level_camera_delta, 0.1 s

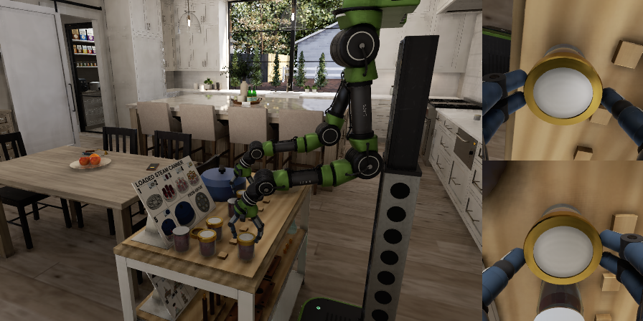R 9 615 1458, 2 100 0, 96 -2 -28, 68, tips 0 -43 146, 12 42 147, -12 42 147. L 20 615 1031, 2 100 0, -97 2 26, 68, tips 0 44 145, 12 -41 147, -12 -41 147. Base. Camera 1516, 0 29 96, 100 0 0

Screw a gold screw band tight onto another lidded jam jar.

R500500500500500500482t500528493i500479496m500479496 L500500500500500500482t500473494i500519497m500519497 B500500500
